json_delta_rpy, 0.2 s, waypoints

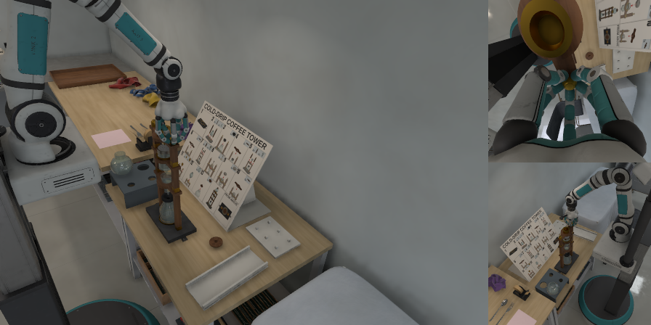R 441 19 452, 0 0 -100, 31 -95 0, 19, tips 0 -17 146, 16 -5 146, 10 14 146, -10 15 145, -17 -5 146. Base. Camera 20 -925 1012, 52 66 -54, 81 -59 6

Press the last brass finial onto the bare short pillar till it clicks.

{"arm": {"position": {"x": -0.2, "y": 0.8, "z": 0.5}, "rotation": {"roll": 0.2, "pitch": 0.2, "yaw": 0.5}, "grip": 0.04, "thumb": {"thumb_x": 0.0, "thumb_y": -1.1, "thumb_z": 0.0}, "index": {"index_x": 1.1, "index_y": 0.0, "index_z": 0.1}, "middle": {"middle_x": 0.0, "middle_y": -0.9, "middle_z": 0.1}, "ring": {"ring_x": 0.9, "ring_y": 0.1, "ring_z": 0.1}, "little": {"little_x": 0.9, "little_y": 0.0, "little_z": 0.1}}, "base": {"forward": 0.0, "left": -0.7, "turn_left": 0.0}}
